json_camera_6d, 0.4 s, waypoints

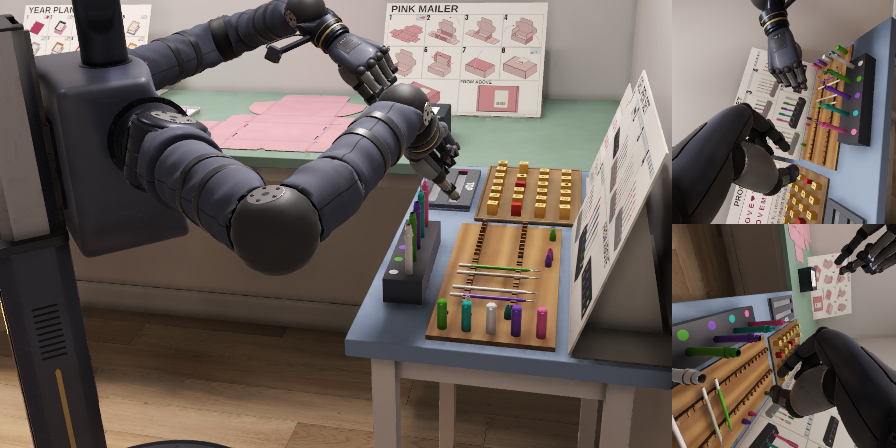R 174 -53 1282, 61 66 44, -21 -41 89, 3, tips 16 34 124, 16 60 125, 7 43 74, -10 41 66, -21 39 59. L 79 -203 1449, 52 78 33, -40 -12 91, 9, tips 15 -30 124, 15 -63 125, 6 -44 74, -10 -40 66, -21 -39 60. Base. Camera 615, -5 -92 -39
{"right": {"position": [0.174, -0.053, 1.282], "rotation": [-0.768, 0.631, 0.113, -0.205, -0.408, 0.889], "gripper": 0.003, "thumb": [0.016, 0.034, 0.124], "index": [0.016, 0.060, 0.125], "middle": [0.007, 0.043, 0.074], "ring": [-0.010, 0.041, 0.066], "little": [-0.021, 0.039, 0.059]}, "left": {"position": [0.079, -0.203, 1.449], "rotation": [-0.751, 0.609, -0.254, -0.401, -0.116, 0.909], "gripper": 0.009, "thumb": [0.015, -0.030, 0.124], "index": [0.015, -0.063, 0.125], "middle": [0.006, -0.044, 0.074], "ring": [-0.010, -0.040, 0.066], "little": [-0.021, -0.039, 0.060]}, "base": [0.000, 0.000, 0.000]}

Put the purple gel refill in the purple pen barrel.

{"right": {"position": [0.217, 0.017, 1.238], "rotation": [-0.973, 0.203, 0.109, 0.017, -0.410, 0.912], "gripper": 0.003, "thumb": [0.016, 0.033, 0.124], "index": [0.016, 0.060, 0.125], "middle": [0.007, 0.043, 0.074], "ring": [-0.010, 0.041, 0.065], "little": [-0.021, 0.039, 0.059]}, "left": {"position": [0.079, -0.203, 1.449], "rotation": [-0.751, 0.609, -0.254, -0.401, -0.116, 0.909], "gripper": 0.009, "thumb": [0.015, -0.029, 0.124], "index": [0.015, -0.064, 0.125], "middle": [0.006, -0.044, 0.074], "ring": [-0.010, -0.040, 0.065], "little": [-0.021, -0.039, 0.059]}, "base": [0.000, 0.000, 0.000]}
